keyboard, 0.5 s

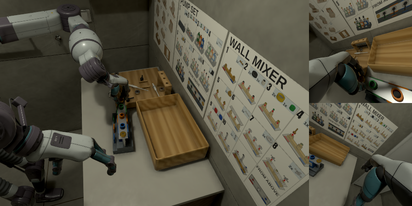R -183 501 264, 1 100 0, 99 -1 11, 119, tips 21 -14 152, 30 130 154, 6 130 154. L -162 683 748, -1 100 -3, -58 -3 -82, 22, tips 21 -37 154, 34 -81 155, 9 -77 155. Camera 1711, 2 69 72, 100 -2 0

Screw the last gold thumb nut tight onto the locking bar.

L> w1 k1 e45 x18 thumb 0 -13 -3 index -1 6 -1 middle 0 3 -2
